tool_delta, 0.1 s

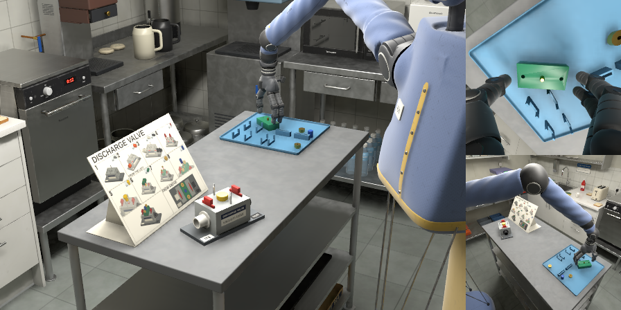R 134 962 2606, 0 100 0, 47 0 -88, 116, tips 0 -70 177, 15 68 178, -15 69 178. Base. Camera 1025, -1 40 91, 100 2 0

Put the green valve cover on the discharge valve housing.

R501498517500500501501t500500500i500500500m500500500 B500500500
